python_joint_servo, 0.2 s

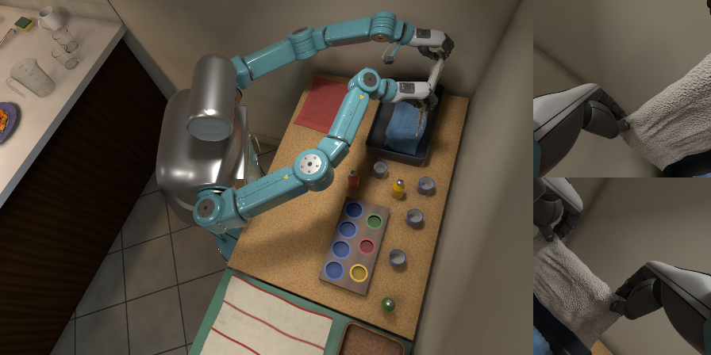R joints 112 -10 -87 52 38 -75 79, 715 73 1072, 44 1 -90, 88 -17 43, 2, tips 17 35 125, 22 51 126, 3 52 124. L joints 97 30 -58 63 47 -55 19, 789 245 1072, 45 1 -89, -88 17 -44, 0, tips 13 -44 123, 17 -59 124, 4 -59 124. Torso joints 213. Base. Camera 431 -578 1984, -19 44 -88, 98 1 -21
right.servo_j([1.962, -0.177, -1.519, 0.910, 0.659, -1.308, 1.384])
right.gripper.move(0.002)
right.move_thumb(0.017, 0.035, 0.125)
right.move_index(0.022, 0.051, 0.126)
right.move_middle(0.003, 0.052, 0.124)
left.servo_j([1.690, 0.523, -1.005, 1.099, 0.821, -0.954, 0.331])
left.gripper.move(0.000)
left.move_thumb(0.013, -0.044, 0.123)
left.move_index(0.017, -0.059, 0.124)
left.move_middle(0.004, -0.059, 0.124)
torso.move(0.213)
base.move(0.000, 0.000, 0.000)

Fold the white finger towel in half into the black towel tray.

right.servo_j([1.962, -0.176, -1.519, 0.911, 0.659, -1.308, 1.384])
right.gripper.move(0.000)
right.move_thumb(0.018, 0.065, 0.112)
right.move_index(0.018, 0.028, 0.115)
right.move_middle(0.004, 0.045, 0.121)
left.servo_j([1.689, 0.523, -1.005, 1.099, 0.820, -0.954, 0.332])
left.move_thumb(0.020, -0.075, 0.105)
left.move_index(0.020, -0.038, 0.115)
left.move_middle(0.004, -0.048, 0.119)
